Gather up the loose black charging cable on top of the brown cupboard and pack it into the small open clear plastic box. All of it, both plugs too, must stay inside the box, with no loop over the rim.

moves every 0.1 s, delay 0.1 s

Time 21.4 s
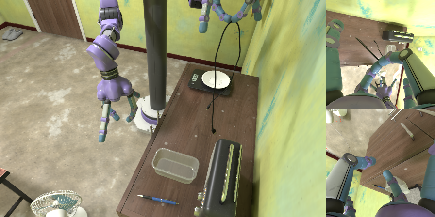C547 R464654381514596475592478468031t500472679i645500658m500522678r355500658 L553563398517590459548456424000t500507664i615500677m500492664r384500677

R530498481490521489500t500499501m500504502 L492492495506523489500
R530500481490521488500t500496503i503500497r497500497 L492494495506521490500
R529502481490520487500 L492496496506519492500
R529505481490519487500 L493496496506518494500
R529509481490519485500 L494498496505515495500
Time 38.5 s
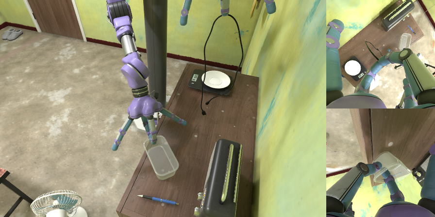C547 R492667366521586453535449422002t500491680i646500658m500513680r355500658 L545558394515593466476470408000t500507664i615500677m499492664r384500677

Rt500508495i492500506m500487492r508500506
Rt500508495i492500506r508500506
Ri492500506r508500506
Ri492500506r508500505
Ri492500505m500487493r508500505
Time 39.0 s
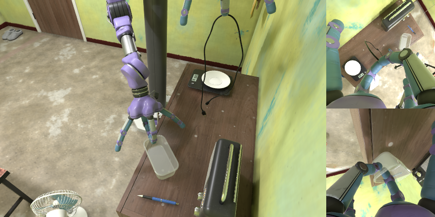C547 R492667366521586453535449422000t500492678i635500666m500512679r365500666 L545558394515593466476470408000t500507664i615500677m499492664r384500677

Rt500507496i492500505r508500505
Ri492500505r508500505
Ri492500505r508500504
Ri491500505r508500504
R501499502500498500500r507500504 L500499500
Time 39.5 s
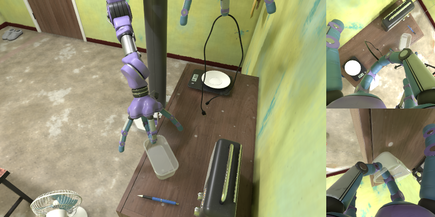C547 R492667366521586453535449422000t500492678i623500674m500512679r378500673 L545558394515593466476470408000t500507664i615500677m499492664r384500677

R503497505500496500500 L500498500
R506497508500494499500i496500501r504500502 L500497500
R509499510500492499500 L500496500499500500500
R511501513500489500500 L500496500
R512499515499487500500 L500495500499500499500
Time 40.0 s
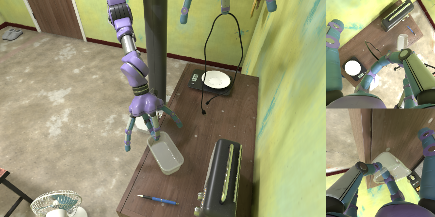C547 R495666370526586456543449426000t500492678i615500677m500512679r385500677 L545557394515592465476469408000t500507664i615500677m499492664r384500677

R512500517500486500500 L500495500499500499500
R512500517500486500500 L499495501
R513500516500486499500 L500496500499500500500
R513500517500486499500 L500496500
R512500517500486500500
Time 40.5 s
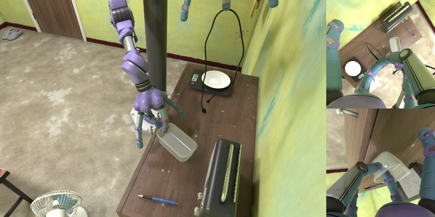C547 R502666379536586463561448440000t500492678i615500677m500512679r385500677 L545554394516592464476468408000t500507664i615500677m499492664r384500677

R511500517500486500500 L500499500
R511500517501485500500 L500499500
R511500518501485500500
R511499518500486499500
R511500518500486499500
